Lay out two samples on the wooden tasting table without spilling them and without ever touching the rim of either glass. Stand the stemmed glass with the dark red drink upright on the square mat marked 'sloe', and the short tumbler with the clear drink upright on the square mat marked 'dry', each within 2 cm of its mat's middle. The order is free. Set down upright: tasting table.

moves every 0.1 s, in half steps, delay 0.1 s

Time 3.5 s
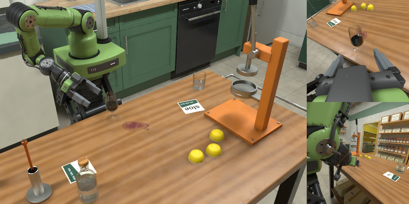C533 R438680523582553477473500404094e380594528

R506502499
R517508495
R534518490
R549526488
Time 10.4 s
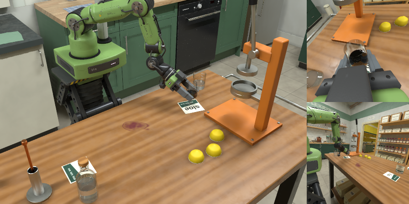C533 R546687538575553461453500412053e487593567

R498498500500500500540
R498498500500500500540
R498498500500500500540
R498498500500500500540
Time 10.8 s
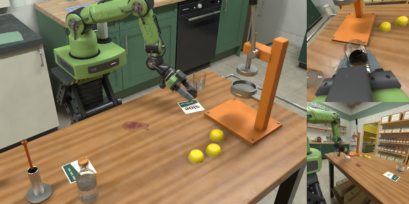C533 R546687538575553461453500412061e487593567

hold
hold
hold
hold
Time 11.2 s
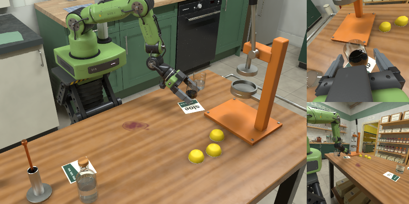C533 R546687538575553461453500412093e487593567

hold
hold
hold
R496496501
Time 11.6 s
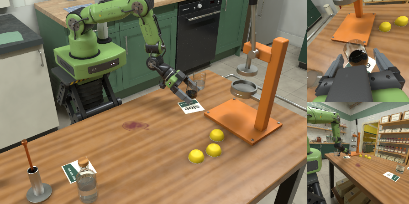C533 R546687538575553461453500412093e487593567

hold
R496496499
hold
hold
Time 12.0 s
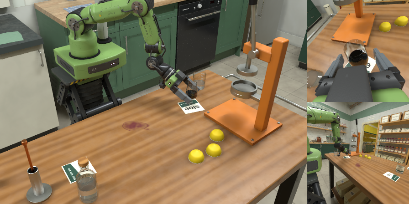C533 R546687538575553461453500412093e487593567

R489494504
R478492510
R460486521
R444480529
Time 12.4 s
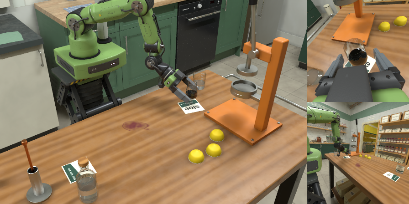C533 R543686540575553461453500412093e487591568

R434474539
R433478547
R455486561500496502500
R481498574500492502500
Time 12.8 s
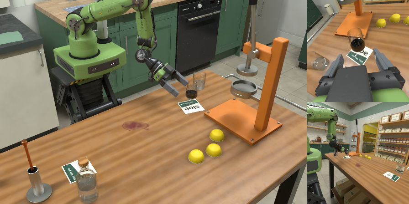C533 R530682549575553461454500411093e489588579

R501508587500488502500
R515514598500486502500
R519516601500486502500
R519518599502486502500
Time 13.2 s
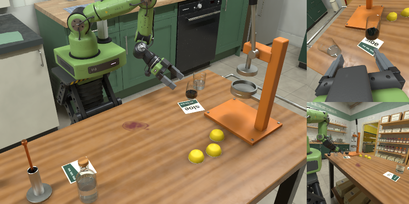C533 R531685568577555469463500407093e493594600

R517514588502486502500
R513512575502488502500
R507508554500492502500
R504504533500496502500
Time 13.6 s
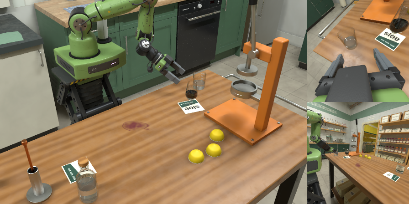C533 R535688585579557476471500404093e492596610

R506500513
R510496502
hold
R500498498
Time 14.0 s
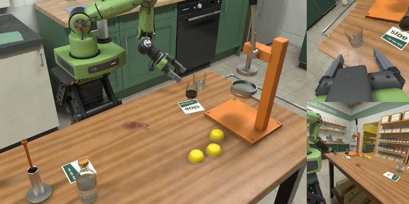C533 R537688588579557477472500404093e492595609

hold
hold
hold
hold
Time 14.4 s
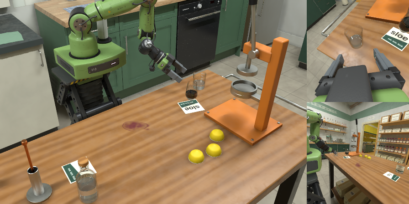C533 R537689588579558477472500404093e492595608

R496498499
hold
R496498499
hold
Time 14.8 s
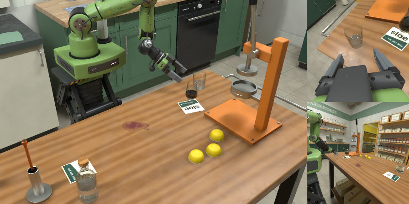C533 R537689588579558477472500404093e492595608

hold
R504502499
R515508496
R534518494
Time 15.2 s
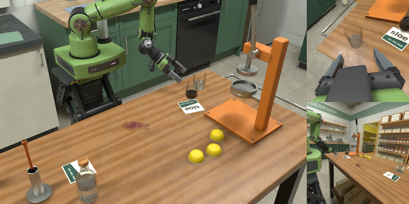C533 R538689587579557477472500404093e492596607

R548524490
R559522486
R562516484500498500500
R555508485
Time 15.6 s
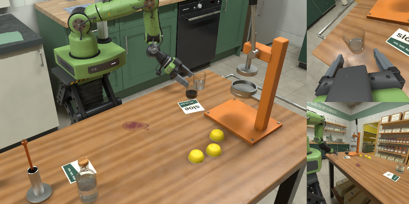C533 R549695585579557477472500404093e494599599

R545504487
R532502489
R522498492
R511496496
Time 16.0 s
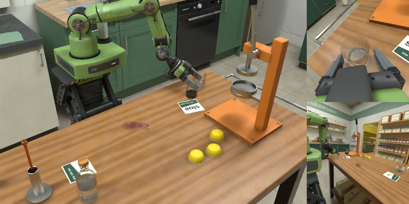C533 R559696582579557477473499404093e495601596

hold
hold
R498498502500500500460
R498498502500500500460
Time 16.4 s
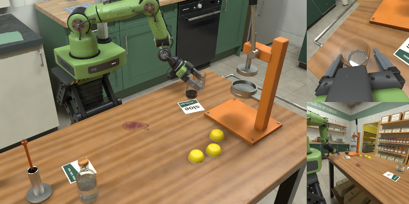C533 R560696582579557477473500404093e495601596

R498498502500500500460
hold
R496496499500500498460
R496496499500500498460
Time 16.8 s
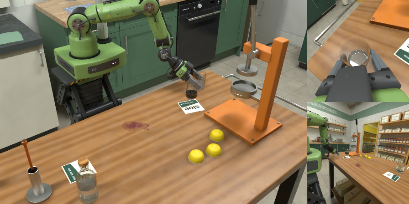C533 R560696582579558477473500404062e495601596

R496494499500500500490
R498486500500500500490
R496474499500500500490
R489456494500504500500
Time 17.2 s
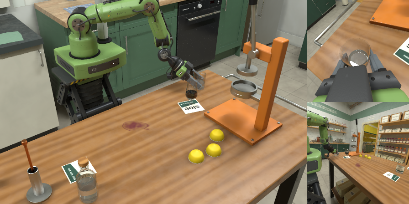C533 R560695582579557478473500404062e494599596

R480446488500508500500
R478456488500508498500
R480474488500508498500
R487488492
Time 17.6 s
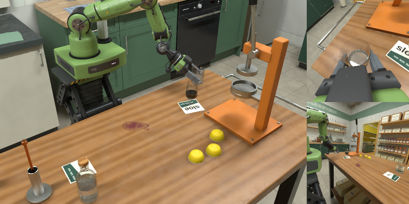C533 R556687580578557474468500405062e492592596

hold
hold
hold
hold
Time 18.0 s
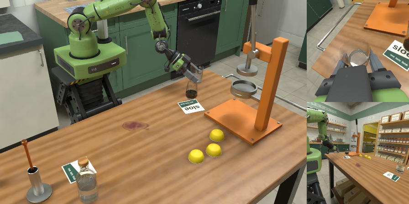C533 R556686579577557473467500406062e492591596

hold
R498496502
hold
hold
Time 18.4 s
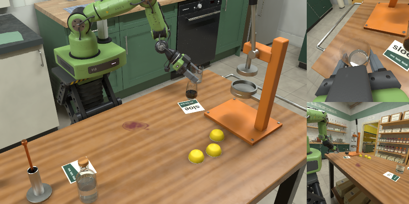C533 R556686579577557473467500406062e492591596

hold
R490496496500504500500
R481496491500508500500
R467496480500512500500
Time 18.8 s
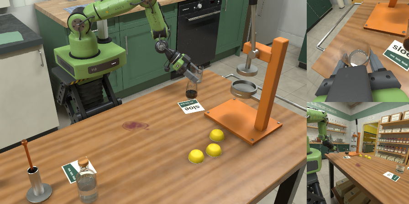C533 R555686578577557472465500406062e492591597

R453496469498518500500
R435496454498526500500
R421496444500532500500e501510529
R412496436500534500500
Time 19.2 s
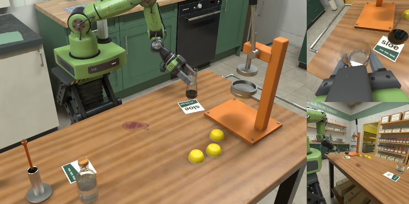C533 R544686571572557460452500412062e492592600

R406496431498536500500
R405498427498536500500
R406498425498536500500
R407496425500536500500
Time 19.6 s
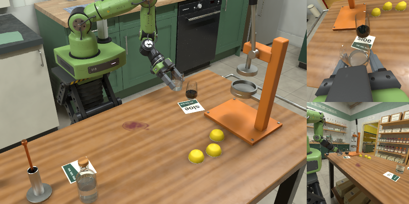C533 R525686556560557444431500427062e493595603

R407498425500534500500
R408498421498532500500
R410498419498530500500
R412496420500528500500
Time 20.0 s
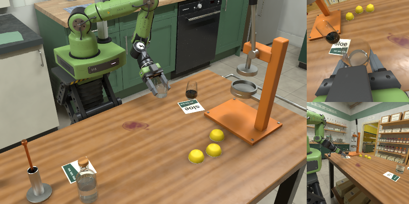C533 R506686540545557431416500445062e494600599

R414496420500526502500
R417496419500526500500
R419498419500524500500
R421498417500522500500
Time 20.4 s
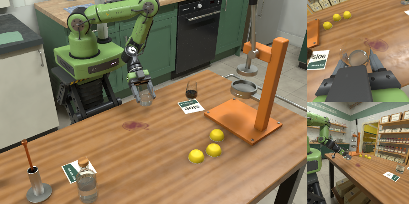C533 R489685523531557424407500462062e495603586

R421496415500522500500
R426496414500520500500
R428496412500518500500
R430496413500516500500
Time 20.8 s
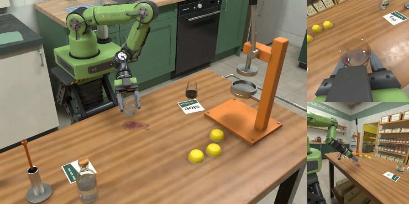C533 R473686505519557420403500477062e489601564

R432496413500516500500
R434496411500514500500
R437496410500512500500
R439494408500510498500
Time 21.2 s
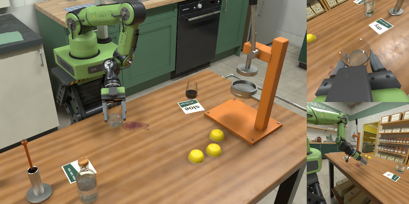C533 R459686486510557418401500488062e471594542

R443494407500508500500
R445494405500506500500
R447496406500506500500
R449496406
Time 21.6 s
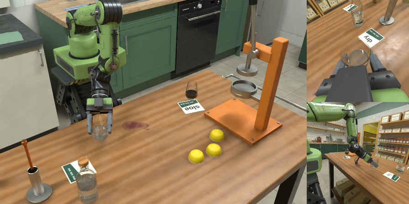C533 R448685465505557418400500494062e452590529

R453498407502502500500
R458498414
R467502423
R475518443
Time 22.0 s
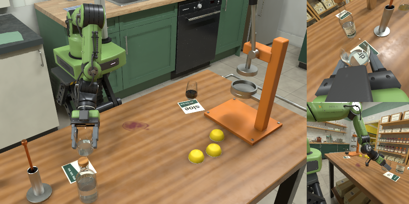C533 R438686446503557418400500496062e441594522

R483532460
R491540480
R497536493
R502528502
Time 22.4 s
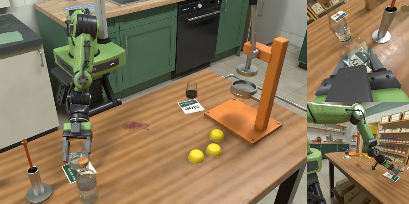C533 R435692438503558418400500496062e438603519

R501516504
hold
hold
hold
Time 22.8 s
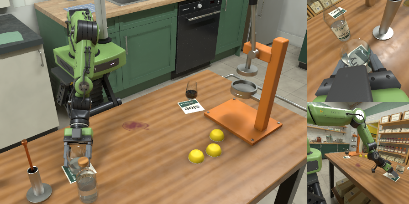C533 R435696438503558418400500496062e438606518

hold
hold
R501498504
hold
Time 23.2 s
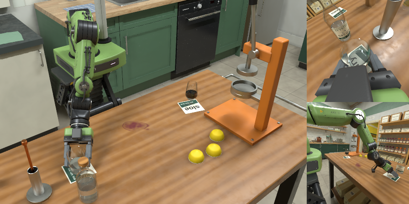C533 R435696438503558418400500496062e439606518

hold
hold
R500498502500502500532
hold
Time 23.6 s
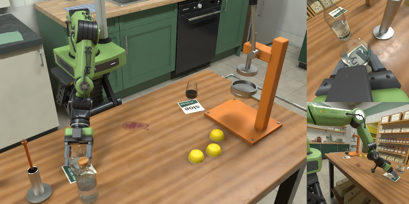C533 R435696438503558418400500496062e439606518

hold
hold
hold
hold
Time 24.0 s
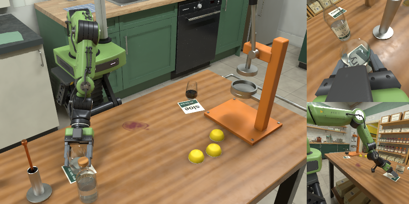C533 R435696438502558418400500497078e439606518

hold
hold
R499494506
R498492512
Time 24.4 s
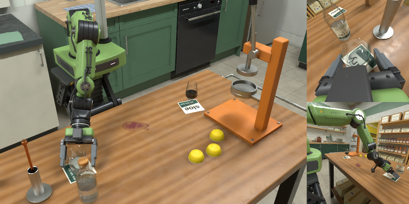C533 R435696438502558418400500497094e439605519

R498490526
R497486542
R498480559
R496474570
